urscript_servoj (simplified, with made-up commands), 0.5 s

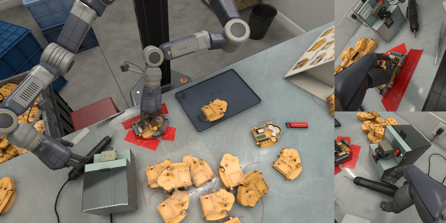R joints 49 68 -36 38 68 -93 -48, 562 -435 82, -23 20 -95, 85 51 -10, 60, tips 15 10 124, 23 84 125, 6 85 125, -10 40 66, -21 39 60. L joints -6 68 -87 81 34 -72 67, 461 -159 30, 0 0 -100, -91 41 0, 0, tips 33 -79 94, 29 -110 122, 5 -40 64, -10 -37 59, -22 -38 54. Torso joints 490. Base. Camera 883 -178 738, -50 11 -86, 28 96 -4
right: servoj([0.8469, 1.1857, -0.6257, 0.6635, 1.1827, -1.6270, -0.8296])
right: rq_move(96)
right: set_thumb([0.015, 0.010, 0.124])
right: set_index([0.023, 0.084, 0.125])
right: set_middle([0.006, 0.085, 0.125])
right: set_ring([-0.010, 0.040, 0.066])
right: set_little([-0.021, 0.039, 0.060])
left: servoj([-0.0961, 1.1858, -1.5255, 1.4095, 0.5948, -1.2649, 1.1731])
left: rq_move(255)
left: set_thumb([0.033, -0.079, 0.094])
left: set_index([0.029, -0.110, 0.122])
left: set_middle([0.005, -0.040, 0.064])
left: set_ring([-0.010, -0.037, 0.059])
left: set_little([-0.022, -0.038, 0.054])
set_torso([0.490])
set_base([0.000, 0.000, 0.0000])

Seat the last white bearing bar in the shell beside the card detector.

right: rq_move(94)
right: set_index([0.024, 0.085, 0.125])
right: set_little([-0.021, 0.040, 0.059])
left: servoj([-0.1026, 1.1918, -1.5176, 1.4051, 0.6015, -1.2691, 1.1676])
left: set_thumb([0.033, -0.078, 0.094])
